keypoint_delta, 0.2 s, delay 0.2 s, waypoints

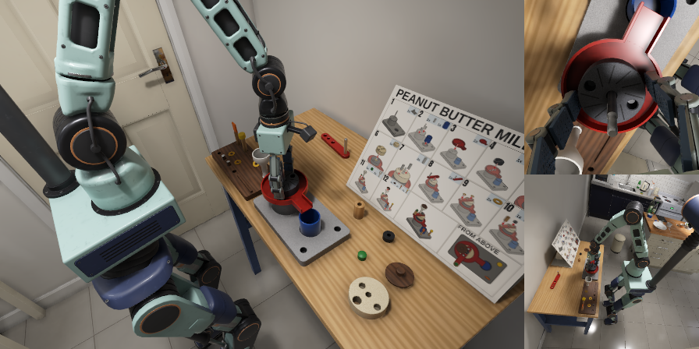R -26 526 553, 0 100 0, -32 0 -95, 85. Base. Camera 640, -11 67 74, 99 16 0

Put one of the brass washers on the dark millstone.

R499487500502500500502501500 B500500500
